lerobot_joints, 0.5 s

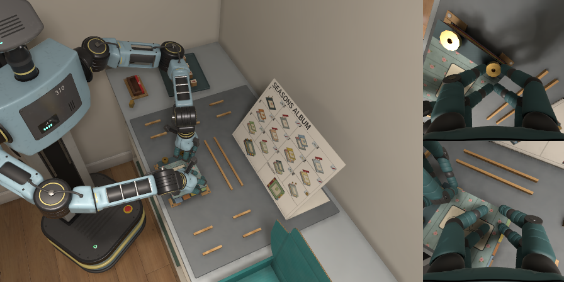R joints 74 1 -88 55 -79 50 -131, 547 157 73, 6 64 -77, 100 -9 0, 17, tips 19 -16 131, 19 17 131, -19 16 131, -19 -15 131. L joints 63 55 -71 107 -106 91 143, 454 234 64, 0 0 -100, -7 100 0, 18, tips 19 17 131, 19 -17 131, -19 -7 127, -19 7 127. Torso joints 672. Base. Camera 903 -374 1132, -30 53 -79, 84 54 4
{"right_j1.pos": 74.5, "right_j2.pos": 0.9, "right_j3.pos": -87.7, "right_j4.pos": 54.7, "right_j5.pos": -79.0, "right_j6.pos": 49.6, "right_j7.pos": -131.0, "right_grip.pos": 15, "right_thumb_x.pos": 18.7, "right_thumb_y.pos": -16.2, "right_thumb_z.pos": 130.6, "right_index_x.pos": 18.6, "right_index_y.pos": 16.5, "right_index_z.pos": 131.2, "right_middle_x.pos": -18.6, "right_middle_y.pos": 15.6, "right_middle_z.pos": 131.2, "right_ring_x.pos": -18.6, "right_ring_y.pos": -15.0, "right_ring_z.pos": 130.8, "left_j1.pos": 63.0, "left_j2.pos": 55.2, "left_j3.pos": -71.0, "left_j4.pos": 107.2, "left_j5.pos": -105.7, "left_j6.pos": 90.9, "left_j7.pos": 143.2, "left_grip.pos": 16, "left_thumb_x.pos": 18.8, "left_thumb_y.pos": 16.8, "left_thumb_z.pos": 130.6, "left_index_x.pos": 18.6, "left_index_y.pos": -17.4, "left_index_z.pos": 130.5, "left_middle_x.pos": -18.6, "left_middle_y.pos": -7.1, "left_middle_z.pos": 126.9, "left_ring_x.pos": -18.6, "left_ring_y.pos": 7.1, "left_ring_z.pos": 127.2, "t1.pos": 672.0, "forward.pos": 0.0, "left.pos": 0.0, "turn_left.pos": 0.0}

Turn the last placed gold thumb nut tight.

{"right_j1.pos": 73.8, "right_j2.pos": 0.4, "right_j3.pos": -87.7, "right_j4.pos": 53.5, "right_j5.pos": -78.9, "right_j6.pos": 49.3, "right_j7.pos": -132.0, "right_grip.pos": 15, "right_thumb_x.pos": 18.7, "right_thumb_y.pos": -16.1, "right_thumb_z.pos": 130.3, "right_index_x.pos": 18.6, "right_index_y.pos": 16.5, "right_index_z.pos": 131.6, "right_middle_x.pos": -18.6, "right_middle_y.pos": 16.2, "right_middle_z.pos": 131.6, "right_ring_x.pos": -18.6, "right_ring_y.pos": -19.4, "right_ring_z.pos": 132.8, "left_j1.pos": 66.8, "left_j2.pos": 54.9, "left_j3.pos": -76.3, "left_j4.pos": 110.1, "left_j5.pos": -104.2, "left_j6.pos": 89.1, "left_j7.pos": 73.9, "left_grip.pos": 4, "left_thumb_x.pos": 18.9, "left_thumb_y.pos": 13.7, "left_thumb_z.pos": 129.8, "left_index_x.pos": 18.6, "left_index_y.pos": -15.0, "left_index_z.pos": 129.7, "left_middle_x.pos": -18.6, "left_middle_y.pos": -14.2, "left_middle_z.pos": 130.0, "left_ring_x.pos": -18.6, "left_ring_y.pos": 14.1, "left_ring_z.pos": 129.5, "t1.pos": 672.8, "forward.pos": 0.0, "left.pos": 0.0, "turn_left.pos": 0.0}
